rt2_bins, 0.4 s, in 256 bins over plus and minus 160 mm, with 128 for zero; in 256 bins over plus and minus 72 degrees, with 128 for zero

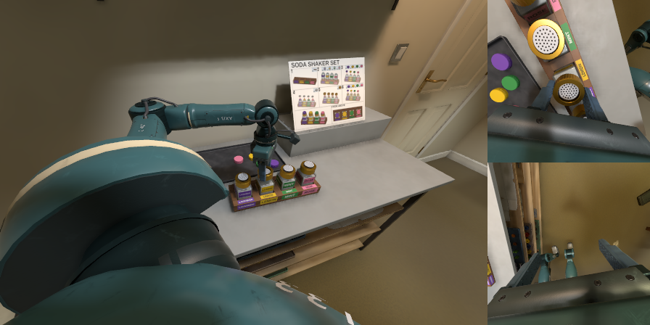R 516 -220 280, 0 0 -100, 0 -100 0, 110. L 385 357 122, 3 -8 -100, -85 -52 2, 53. Base. Head 54 40. Camera 80 68 510, 45 62 -64, 81 -59 0

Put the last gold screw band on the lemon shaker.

0 128 128 128 128 128 128 0 130 125 126 127 128 128 156 128 128 128 128 128
